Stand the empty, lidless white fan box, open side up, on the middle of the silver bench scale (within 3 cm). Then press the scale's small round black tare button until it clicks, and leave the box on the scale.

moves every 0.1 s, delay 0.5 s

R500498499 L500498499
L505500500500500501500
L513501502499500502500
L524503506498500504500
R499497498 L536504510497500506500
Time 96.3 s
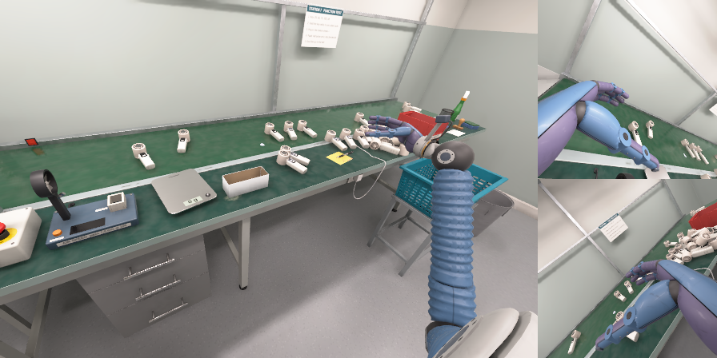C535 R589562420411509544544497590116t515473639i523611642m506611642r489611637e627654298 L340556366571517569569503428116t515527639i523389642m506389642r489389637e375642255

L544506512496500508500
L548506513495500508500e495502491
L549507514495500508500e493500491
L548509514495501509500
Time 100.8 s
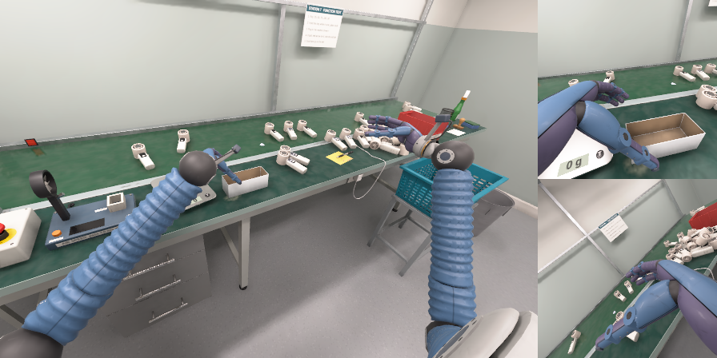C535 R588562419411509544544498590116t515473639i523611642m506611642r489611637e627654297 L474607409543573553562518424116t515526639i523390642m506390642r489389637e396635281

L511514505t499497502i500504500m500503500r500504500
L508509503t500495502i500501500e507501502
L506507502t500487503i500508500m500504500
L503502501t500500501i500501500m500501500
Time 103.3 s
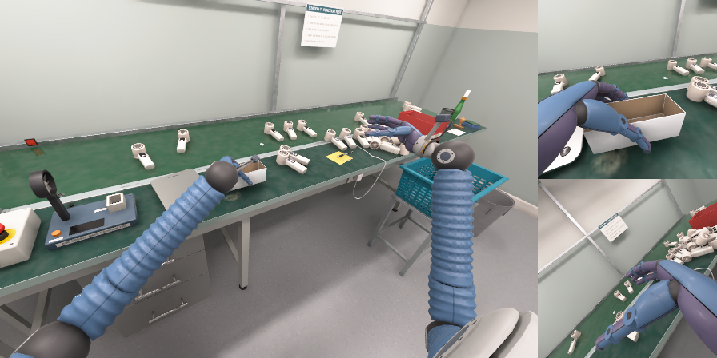C536 R588562419411509544544498590116t515473639i523611642m506611642r489611637e627654297 L482613416542573553563519424074t515504642i523416642m506415642r490414638e403634285

L448499490500495501500e475501480
L448501490500496500500e475501479
L451504490500496500500e477502478
L459510492500497500500e482505480
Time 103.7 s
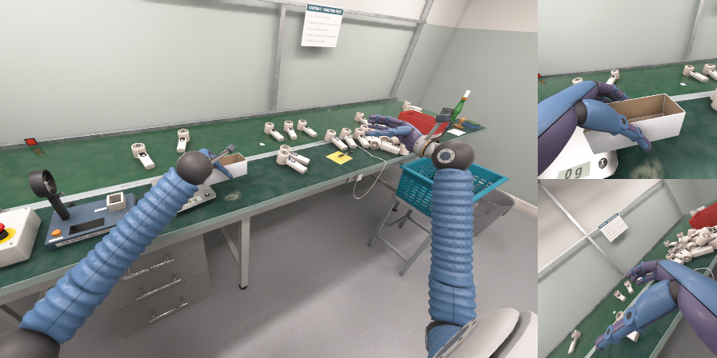C536 R588562419411509544544498590116t515473639i523611642m506611642r489611637e627654297 L461608412540573556567518428073t515503643i523415642m506415642r490414638e390634278

L470514494e488506483
L482516496500499500500e494507487
L491513498
L497510498
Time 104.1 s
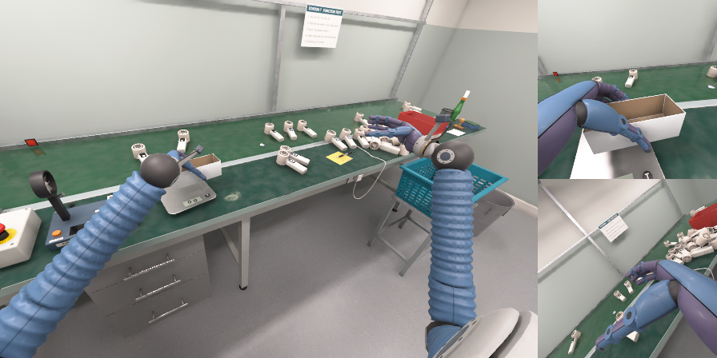C535 R588562420411509544544498590116t515473639i523611642m506611642r489611637e627654297 L439610409536573558572518433073t515503643i523416642m506415642r490414638e379635269

L498507498
L499503499
hold
hold
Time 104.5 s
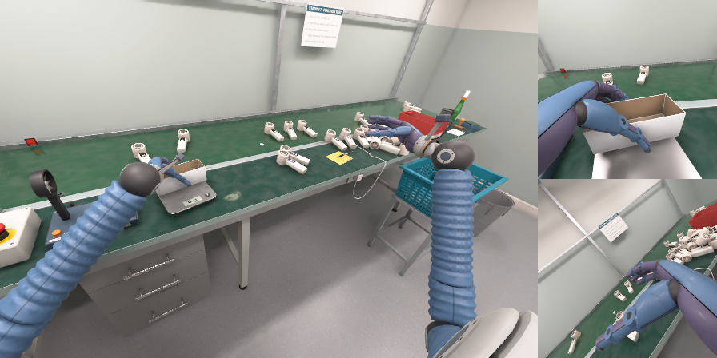C535 R589562420411509544544498590116t515473639i523611642m506611642r489611637e627654298 L430616408535573559573518434073t515503643i523416642m506415642r490414638e375637263

L500500499t500497500i500503500
Lt500499500i500501500m500501500r500501500
Lt500500501i500499500m500499500r500499500
L499498499t500500502
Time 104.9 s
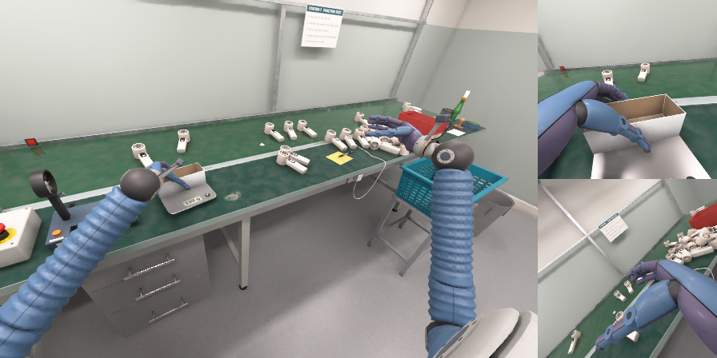C535 R589562420411509544544498590116t515473639i523611642m506611642r489611637e627654298 L429619407535573559573518434073t515504643i523416642m506415642r490414638e375638262

Lt500502502i500499500m500499500r500499500
L500495499i500499500m500498500r500498500
L500487499t500506498i500495500m500495500r500495500
L500479499500501501500t500510497i500489500m500490500r500490500
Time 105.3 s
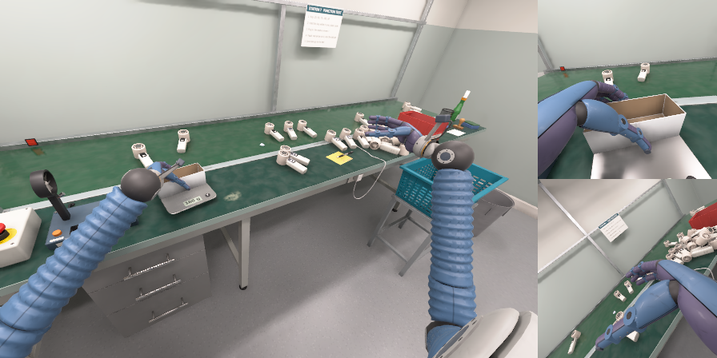C535 R589562420411509544544498590116t515473639i523611642m506611642r489611637e627654298 L429619407535573559573518434075t515505643i523415642m506415642r490414638e375638262

L503472498501503505500t500512497i500488500m500489500r500489500e494485511
L507470496502504509500t500507499e491481512
L512474494503506512500t500502499
L517483492503508515500t500501499
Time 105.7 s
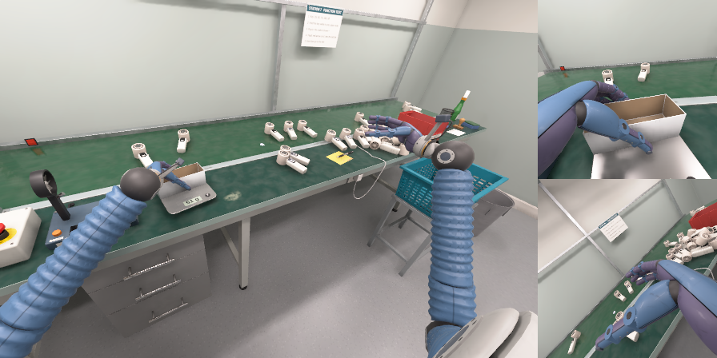C536 R589562420411509544544498590116t515473639i523611642m506611642r489611637e627654297 L429617407535573559573518434080t515508644i523413642m506412642r490411638e375638262

L521491491503508516500t500499499
L522495490504508516500
L523497490504508516500
L523499490503508516500e495489504
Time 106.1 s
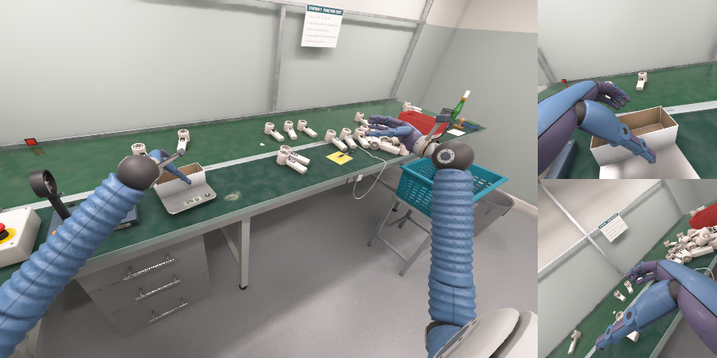C536 R589562419411509544544498590116t515473639i523611642m506611642r489611637e627654298 L432606406529576559566528430101t515517642i523401642m506401642r489400638e372631266

L523500490503509516500
L522501490503509516500
L521506490503508516500
L519508491504508516500
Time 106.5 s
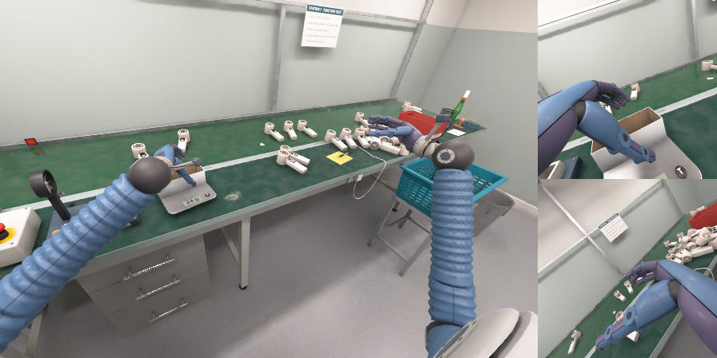C536 R589562419411509544544498590116t515473639i523611642m506611642r489611637e627654298 L441604403517578560548547426100t515516641i523401642m506401642r489400638e370627268

L515510493503507514500
L510512495502506511500e496496500
L506512496502505508500e496498499
L502510497501503505500e498501498
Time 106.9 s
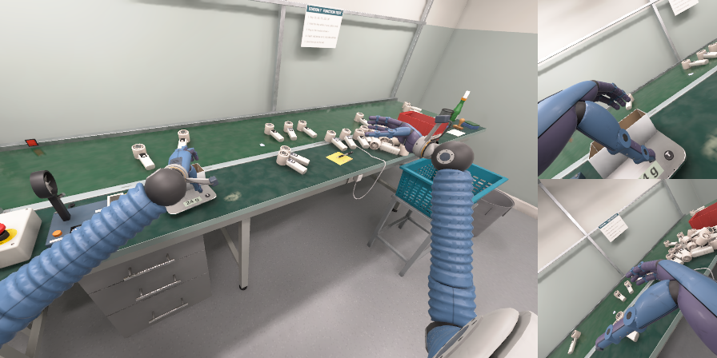C535 R589562420411509544544498590116t515473639i523611642m506611642r489611637e627654297 L450606399505578562525559424100t515516641i523401642m506401642r489400638e368623269

L501505498
L500500499500500501500
hold
hold
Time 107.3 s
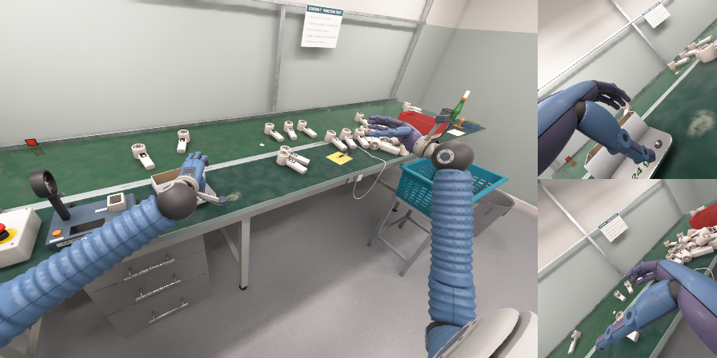C536 R589562420411509544544498590116t515473639i523611642m506611642r489611637e627654298 L454612397497576565507565425100t515516641i523401642m506401642r489400638e366621269

Lt501499500
Lt520490502i501490499m500495501
Lt555455496i501478495m500480501r499490500
Lt567420475i503455482m499450492r497470496
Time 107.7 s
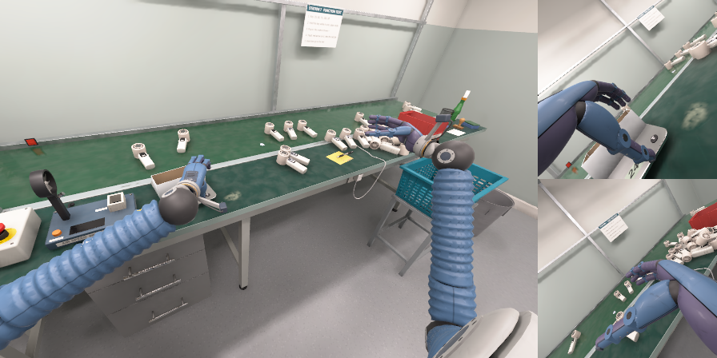C536 R589562419411509544544498590116t515473639i523611642m506611642r489611637e627654298 L455613397495576565505566425100t515516641i523401642m506401642r489400638e365622268

Lt539400452i502459479m498445482r494449482
Lt489410449i502467476m498461482r494456478
Lt477449470m499481486r496478486
Li501494494m500491492r498493494
Lt493500502i496512512m500504503r499497498
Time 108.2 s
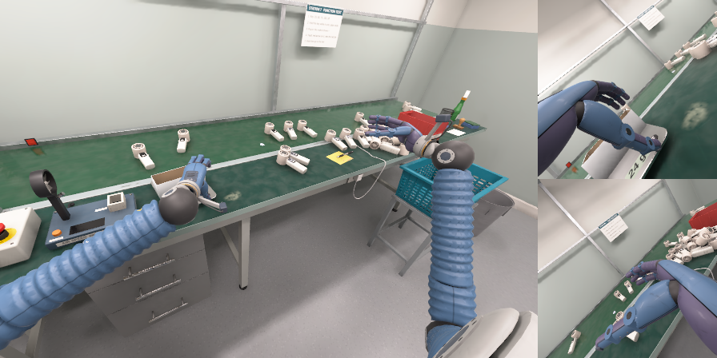C536 R589562419411509544544498590116t515473639i523611642m506611642r489611637e627654298 L455613397495576565505565425089t560487641i524382639m506385644r489392638e366622268

Lt495516511i489547531m499558526r500522514
Lt487534514i489584533m500615505r505588520
Lt474548509i494590516m503615453r509620476
Lt464550496i499558500m503564440r508587439
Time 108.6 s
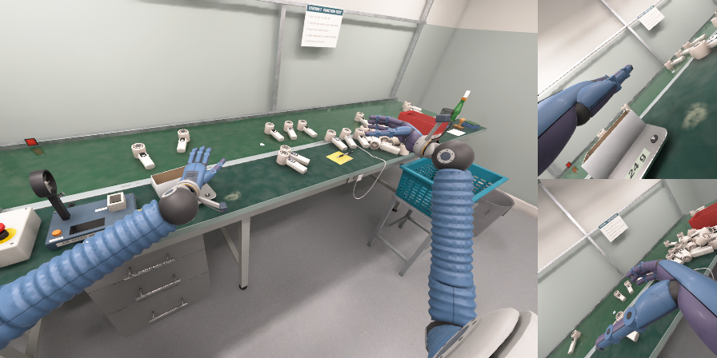C536 R589562419411509544544498590116t515473639i523611642m506611642r489611637e627654298 L455613397496576565505565425033t570384586i527340612m504332622r482343617e365622268

Lt472535494r504531441
Lt486516494i500505498
Lt495506497i500505498m500501497
L500499499t497503497i500505498m501501497
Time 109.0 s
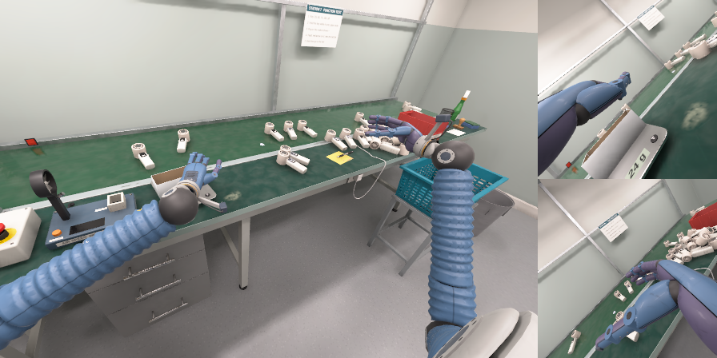C536 R589562419411509544544498590116t515473639i523611642m506611642r489611637e627654298 L455613397496576565505565425000t557408599i515410649m503430638r485409639e366622268

L500505499i500504499m500501497
L501512500i500503499m500500497r500500499
L501518500i500503499
L501520500501501499500m500499498e504510494
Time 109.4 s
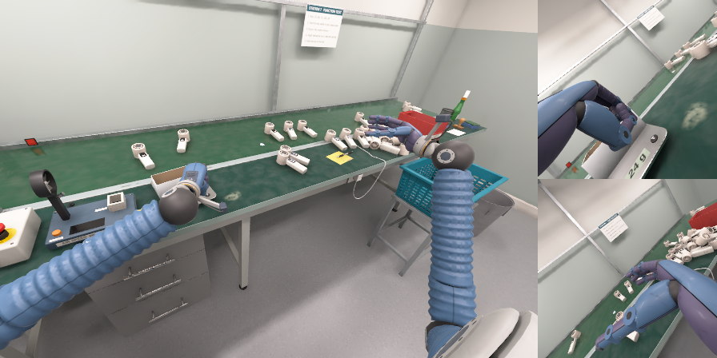C536 R589562419411509544544498590116t515473639i523611642m506611642r489611637e627654298 L455613397496576565505565425000t524450592i515450645m506466586r491468572e365622268

L500517499
L499512499500500500500
L500509499
L500507499
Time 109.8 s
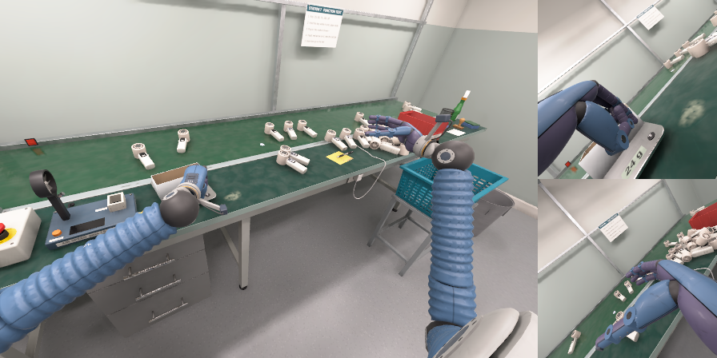C536 R589562420411509544544498590116t515473639i523611642m506611642r489611637e627654298 L455617397496576565505565425000t522453590i515456643m506467582r491468571e367625267

Li500501500
hold
hold
Li501503499
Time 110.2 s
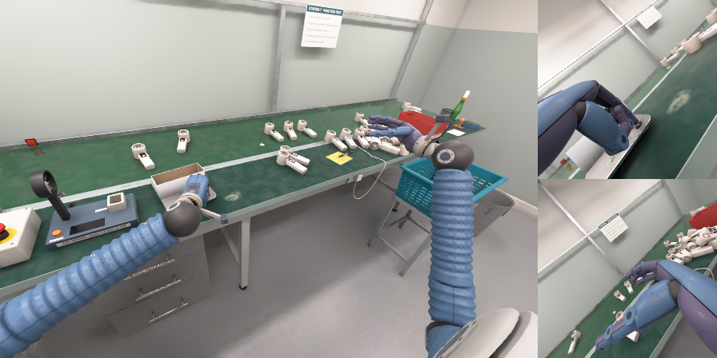C535 R589562420411509544544498590116t515473639i523611642m506611642r489611637e627654298 L455625398496575566505566425000t521453590i515458642m506466581r491468570e367628264

L499503500i501504499
L500495500
L501485499e499492508
L505469494i500504498e498486511
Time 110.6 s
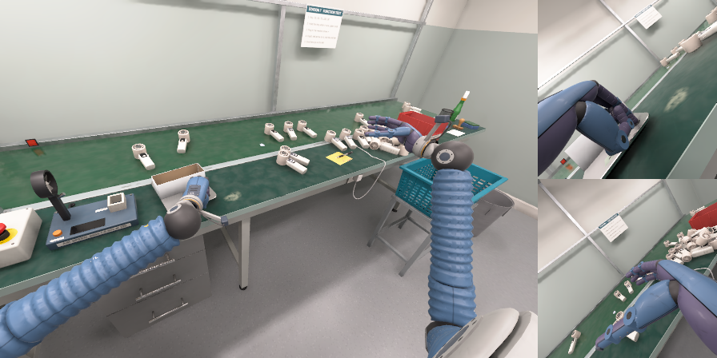C535 R589562420411509544544498590116t515473639i523611642m506611642r489611637e627654298 L455625398496575566505566425000t521453590i515456643m506466581r491468570e367629264

L508457488i500500499e498483513
L514455480i500499500e501485514
L519460475i500498501e504488515
L521467474e506492513
L519474475e507495511
